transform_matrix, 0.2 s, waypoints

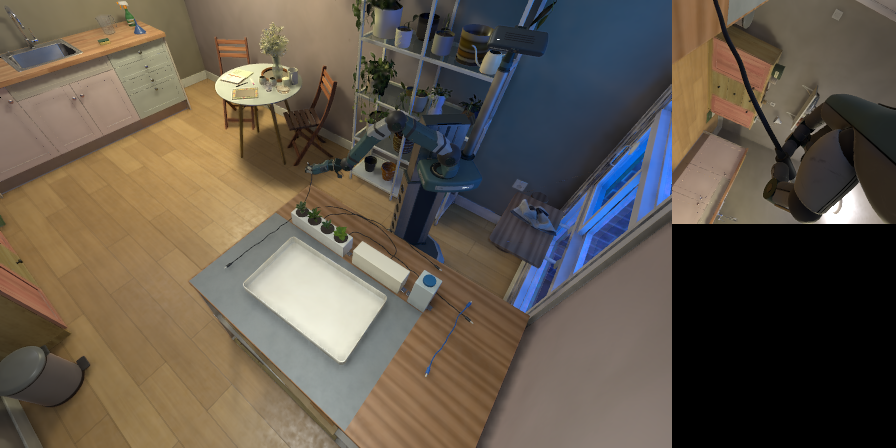R -95 -727 1013, -70 -65 -30, 65 -75 12, 2, tips 18 34 106, 18 57 108, 6 45 62. Base. Camera 1271 -690 2159, -63 6 -77, 8 100 2
matrix: 0.305 0.647 -0.699 -0.095 0.113 -0.753 -0.648 -0.727 -0.946 0.119 -0.303 1.013; gripper: 0.002; thumb: 0.018 0.034 0.106; index: 0.018 0.057 0.108; middle: 0.006 0.045 0.062
base: 0.000 0.000 0.000

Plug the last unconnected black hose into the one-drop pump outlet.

matrix: 0.222 0.661 -0.717 -0.099 0.007 -0.736 -0.677 -0.725 -0.975 0.145 -0.168 1.065; gripper: 0.000; thumb: 0.019 0.044 0.101; index: 0.020 0.047 0.102; middle: 0.006 0.045 0.063
